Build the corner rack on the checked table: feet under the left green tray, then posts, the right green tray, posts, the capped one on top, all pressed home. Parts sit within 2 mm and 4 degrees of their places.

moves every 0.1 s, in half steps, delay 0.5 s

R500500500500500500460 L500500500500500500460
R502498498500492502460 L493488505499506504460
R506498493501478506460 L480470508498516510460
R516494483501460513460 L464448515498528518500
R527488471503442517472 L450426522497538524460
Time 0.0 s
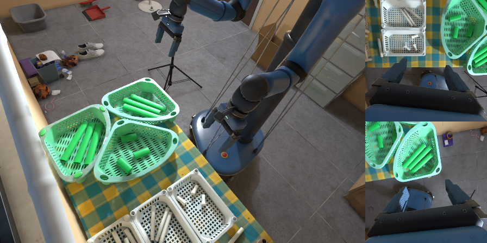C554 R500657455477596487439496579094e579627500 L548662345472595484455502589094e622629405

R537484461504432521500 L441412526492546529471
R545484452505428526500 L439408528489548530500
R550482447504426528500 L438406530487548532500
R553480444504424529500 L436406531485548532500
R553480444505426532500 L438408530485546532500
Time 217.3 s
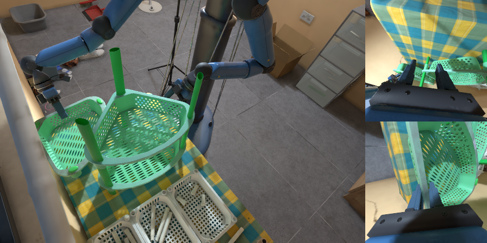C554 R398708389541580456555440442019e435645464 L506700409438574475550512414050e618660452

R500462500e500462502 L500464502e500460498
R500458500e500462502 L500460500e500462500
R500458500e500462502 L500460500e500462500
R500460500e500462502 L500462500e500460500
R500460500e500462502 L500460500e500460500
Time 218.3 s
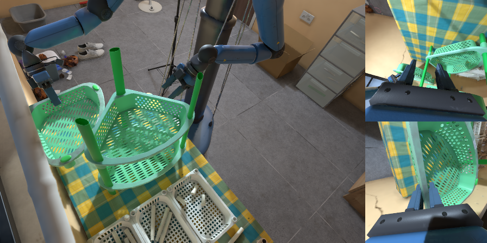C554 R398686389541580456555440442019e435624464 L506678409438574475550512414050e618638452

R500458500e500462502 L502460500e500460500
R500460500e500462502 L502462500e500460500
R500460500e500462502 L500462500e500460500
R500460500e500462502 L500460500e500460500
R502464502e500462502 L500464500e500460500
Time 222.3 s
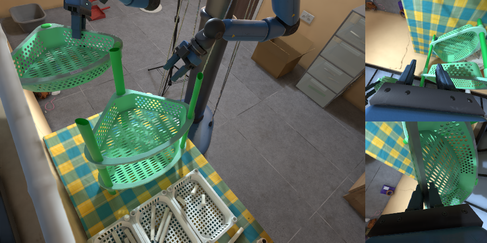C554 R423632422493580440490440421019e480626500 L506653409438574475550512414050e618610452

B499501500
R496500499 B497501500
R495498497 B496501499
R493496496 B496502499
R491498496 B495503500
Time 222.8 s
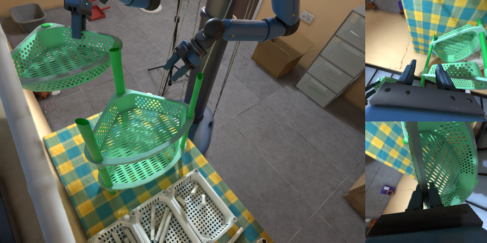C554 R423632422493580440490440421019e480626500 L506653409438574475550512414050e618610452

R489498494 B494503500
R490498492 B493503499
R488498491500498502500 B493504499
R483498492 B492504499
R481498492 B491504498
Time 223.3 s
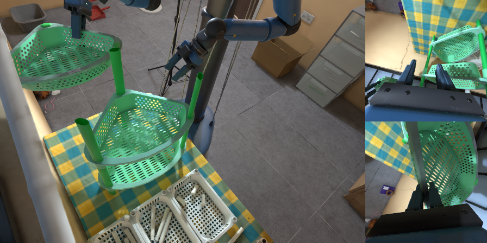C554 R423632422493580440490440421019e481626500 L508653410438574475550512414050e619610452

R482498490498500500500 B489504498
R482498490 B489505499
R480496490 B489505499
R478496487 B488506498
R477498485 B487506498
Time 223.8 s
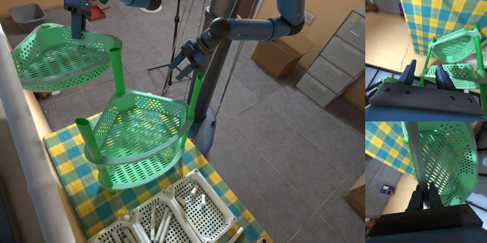C554 R423632421492580441491440420019e481625499 L512653412438574475549512414050e623610454

R477498485 B487506499
R476498487498498500500 B487506499
R474498486 B486507498
R472498486 B486507498
R472498486500500502500 B485507498
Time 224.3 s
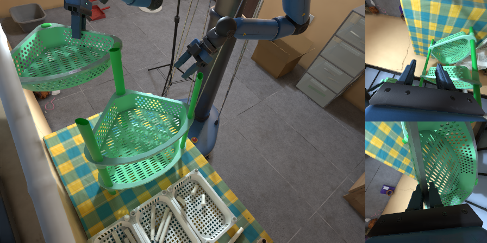C554 R423632422493580440490440421019e483624499 L518653415438574475549512414050e629610456

R473498484 B485507498
R473498484 B485507498
R473498484498498500500 B485507498
R470498486 B485507498
R470496486 B485507498
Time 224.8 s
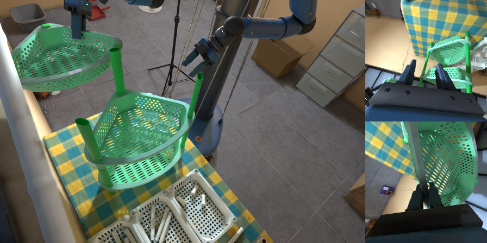C554 R423632421493580440490440421019e485622498 L525653418438574476548512413050e637610458

R473498484 B485507498
R473498484 B485507498
R473498484 B485507498
R475498484498498502500 B485507498
R473496484 B485507498
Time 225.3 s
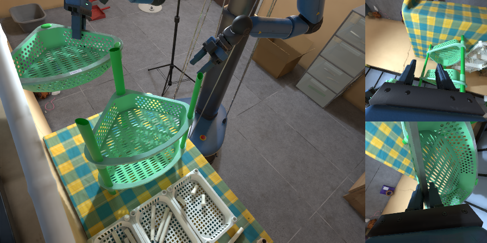C554 R423632421493580440491440421019e487619498 L534653422437574476548512413050e645610461

R472498486 B486506499
R474498486 B487506499
R476498487 B487506498
R476498487500498500500 B487506498
R478498487 B487506499
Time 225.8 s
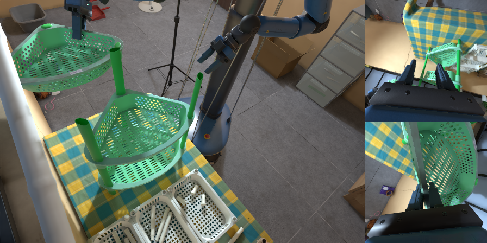C554 R424632421493580440491440421019e489615498 L542653425437574477547512413050e654610464

R478498487 B488506499
R480498490 B489505498
R482498490 B490505498
R482498490 B491504499
R484498490 B491504499
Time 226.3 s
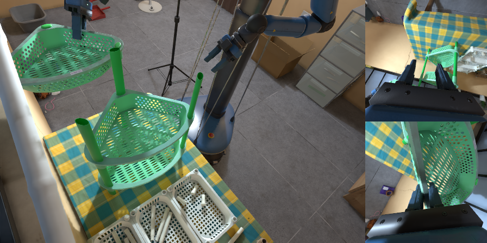C554 R424632421494580440491440421019e491611498 L549653428437574477547512412050e661610466

R484498490 B492504499
R487498493 B493504499
R489498494 B494503499
R489498494 B494502499
R491498496498498502500 B495502500
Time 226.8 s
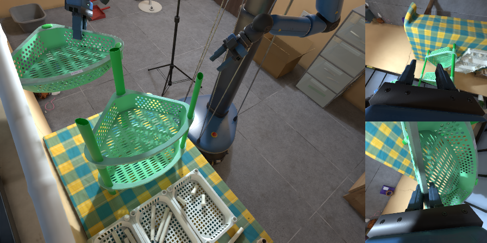C554 R424632421493580440491440421019e493607498 L554653430437574477546512412050e667610468

R494500499 B496502500
R494498499
B498500499
R498498498500500500500
hold
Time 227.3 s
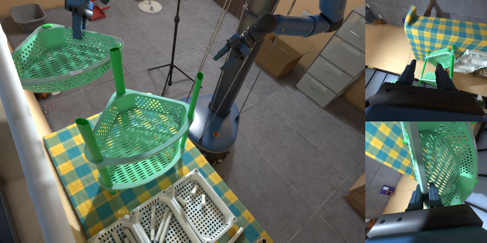C554 R424632421493580440491440421019e494604498 L558653432437574478546512412050e671610469

hold
hold
R502478500 L490490490492506500500
R503456503 L478478477482512500500
R510440508498500500500 L465466464470516498500
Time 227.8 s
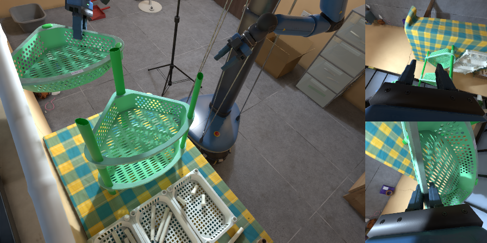C554 R424632421493580440491440421019e494603498 L559653433437574478546512412050e672610470

R517432516497502497500 L453456453460522498500
R528432524495504497500 L446448448454524496500
R537436528495504497500 L444446445452522494500
R545442530495504495500 L448448448455520492500
R551448529493504494500 L453452453459518493500
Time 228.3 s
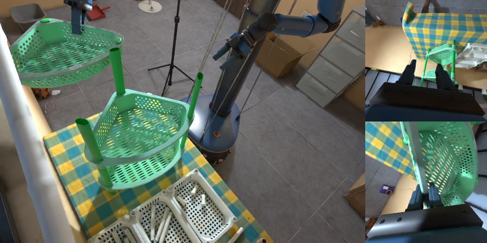C554 R425625421493580440491440421019e494602498 L556650429436572475540504408050e670611470

R556452524493504494500 L465462464468512495500
R562454517493504494500 L476474477478506497500
R567456504493504496500 L488486489488502497500
R571460493493504496500
R570464480495504497500
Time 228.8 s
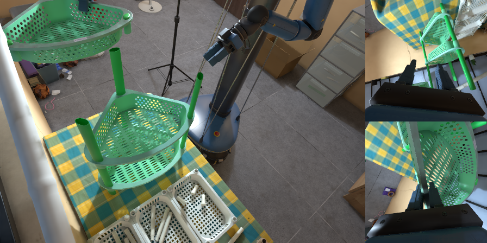C554 R434608429493578438486437423019e495605500 L541636415432562460519462409050e654620466

R566470467497502497500
R563474456
R556478450498500500500
R552480446500500500500
R549484443502498502500
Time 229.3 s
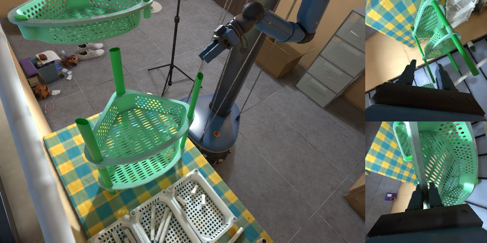C554 R451596431492574434480434428019e501609501 L536631410432557455514449415050e647623463

R547486441503496503500
R546488438503496503500
R542490435505496505500
R540492435505496505500
R538494435505496505500
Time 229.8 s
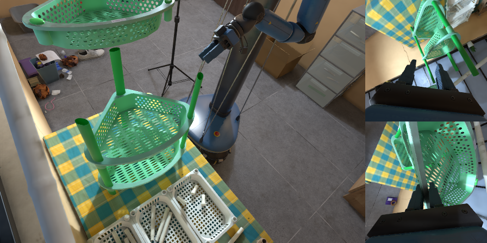C554 R467590417492575434479434428019e507609493 L536631410432557455514449415050e647623463

R538496435505496503500
R537498434503496503500
R535502434502496502500
R534508436500498502500
R529516443
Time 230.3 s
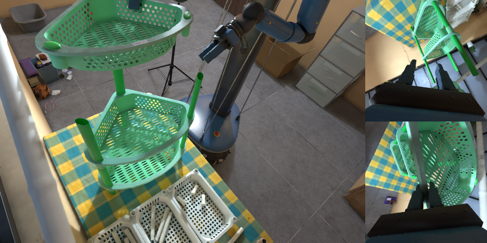C554 R479588400491578439484438423019e512603480 L536631410432557455514449415050e647623463

R519530461
R510538484
R503540497
R500534502
R500518502
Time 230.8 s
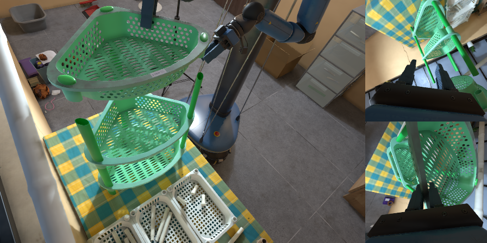C554 R489590381491581442487441420019e518597470 L536631410432557455514449415050e647623463

hold
R500498500
R500500500500502500500
hold
hold
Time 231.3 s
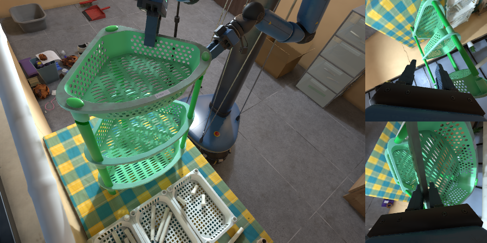C554 R491600377491580441487440421019e521599471 L536631410432557455514449415050e647623463

hold
hold
hold
R502498500500500502500
R500500500502500502500
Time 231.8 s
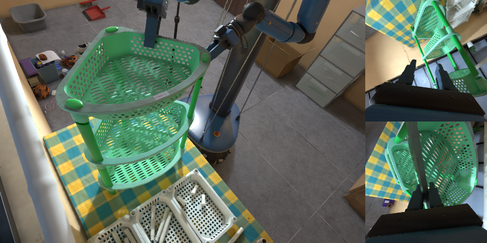C554 R491600377491581442486441421019e521600471 L536631410432557455514449415050e647623463

R500500498503500503500
R500500498504500501500
R500498500502500500500
hold
hold
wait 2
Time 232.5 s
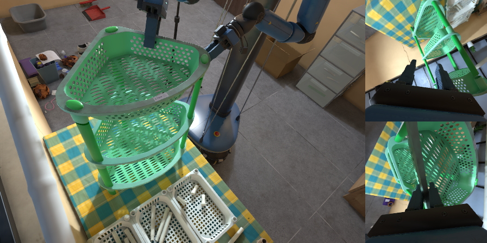C554 R491600377490582443487442419019e521599470 L536631410432557455514449415050e647623463

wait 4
R502498500
R502498498
R502502498
R500506500
R500508502
R500506502
hold
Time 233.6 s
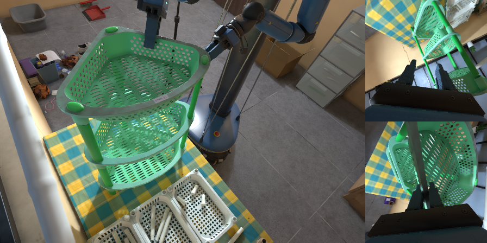C554 R491600377490582444487443419019e521598470 L536631410432557455514449415050e647623463

hold
R500496500500500500500
R500494500
R500496500500500500500
hold
